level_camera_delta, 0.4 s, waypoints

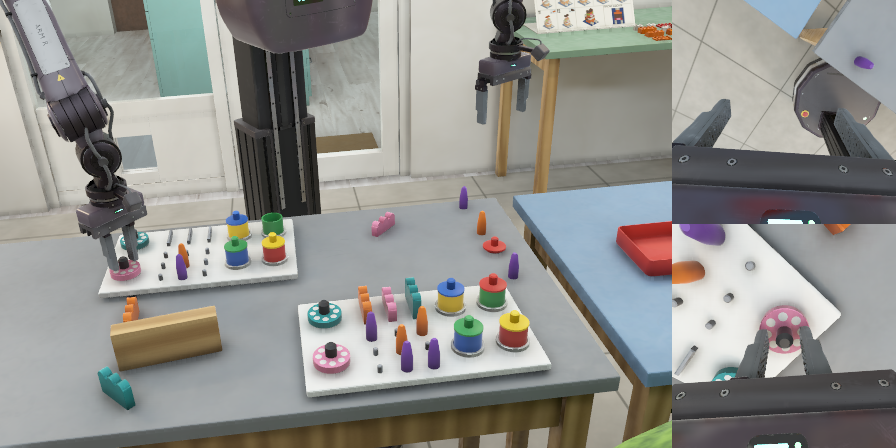R -428 635 1086, 0 100 0, -63 0 -78, 32. L 334 513 1434, 0 100 -1, -83 0 -56, 110. Base. Camera 686, -3 47 88, 100 5 0

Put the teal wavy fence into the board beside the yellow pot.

R510458458500501500500 L500500501500500500500 B500500500
